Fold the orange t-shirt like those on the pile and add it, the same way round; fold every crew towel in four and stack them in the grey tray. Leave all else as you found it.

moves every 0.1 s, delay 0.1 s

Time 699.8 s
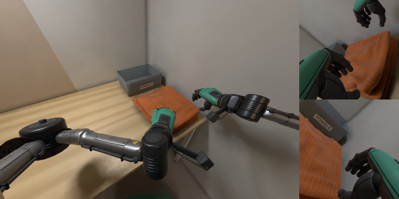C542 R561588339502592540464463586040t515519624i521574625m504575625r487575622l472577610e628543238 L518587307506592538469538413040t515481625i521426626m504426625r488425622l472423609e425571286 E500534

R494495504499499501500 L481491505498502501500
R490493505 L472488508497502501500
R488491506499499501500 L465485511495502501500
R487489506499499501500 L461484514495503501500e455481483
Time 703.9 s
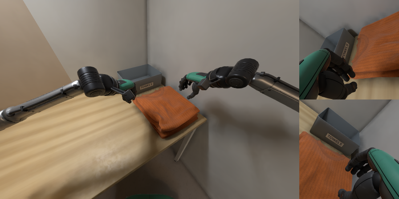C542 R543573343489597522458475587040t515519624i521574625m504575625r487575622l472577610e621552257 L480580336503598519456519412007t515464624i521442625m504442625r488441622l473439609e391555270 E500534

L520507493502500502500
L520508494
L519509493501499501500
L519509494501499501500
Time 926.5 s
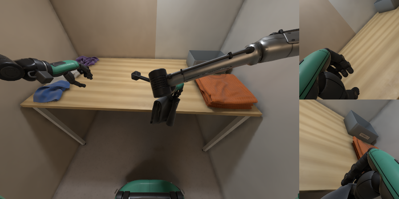C546 R524583337512597520550477584000t494535621i520537620m503552627r487555625l471549610e582507290 L428569344514594531461534415030t515476624i521431625m504431625r487430622l472428609e373534233 E500539

R501508511498501501500
R501508513497501502500e499504502
R501506516496500502500e500502501
R501506517496500503500
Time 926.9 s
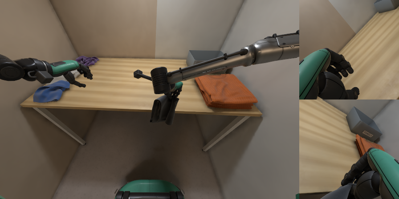C546 R524587342509598516551481584000t494535621i520537620m503552627r487555625l471549610e582509291 L428569344514594531461534415030t515476624i521431625m504431625r487430622l472428609e373534233 E500539

R501506519496500503500
R501506520496500503500
R501505520496500502500
R501506519496500503500
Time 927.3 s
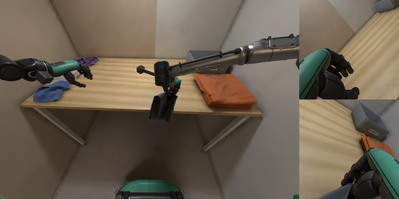C546 R524589349506599511551487585000t494535621i520537620m503552627r487555624l471549610e582512292 L428570344514594531461534415030t515476624i521431625m504431625r487430622l472428609e373534233 E500539

R501506519496500503500
R502508518495500503500
R501509518495500503500e495508504
R502510518495500503500e494507504
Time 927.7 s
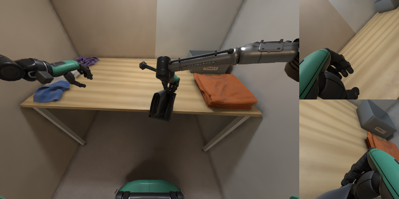C546 R524593357502600503551496586000t494535621i520537620m503552627r487555624l471549610e581516293 L428569344514594531461534415030t515476624i521431625m504431625r487430622l472428609e373534233 E500539

R502510517496500503500
R502511516496500503500
R501512516495500503500
R502512517495500503500
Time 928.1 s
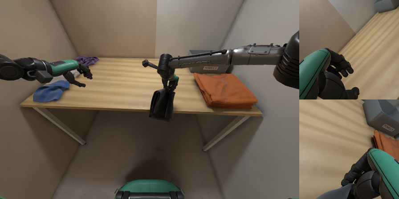C546 R525597364498600497551504586000t494535621i520537620m503552627r487554624l471549610e578519295 L428569344514594531461534415030t515476624i521431625m504431625r487430622l472428609e373534233 E500539

R502512517496500503500
R502512516496501503500
R501512516496501503500
R501512515496500502500
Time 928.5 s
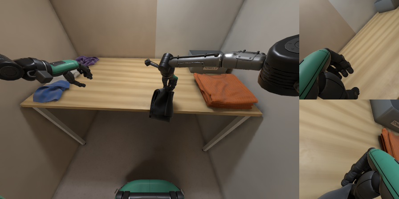C546 R525601370494599490551511585000t494535621i520537620m503552627r487554624l471549610e575525297 L428569344514594531461534415030t515476624i521431625m504431625r487430622l472428609e373534233 E500539

R501512514497500502500
R501510513498500502500
R501509511498500502500
R501508509498500501500
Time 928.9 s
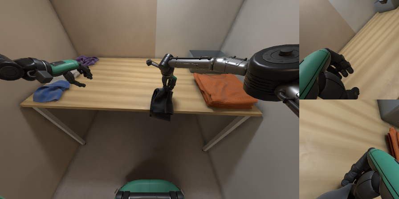C546 R525606376491599485551517584000t494535621i520537620m503551627r487554624l471549610e570530298 L428569344514594531461534415030t515476624i521431625m504431625r487430622l472428609e373534233 E500539

R501507507498500501500r502489494
R501506505
R501503504
R500501503r501489495
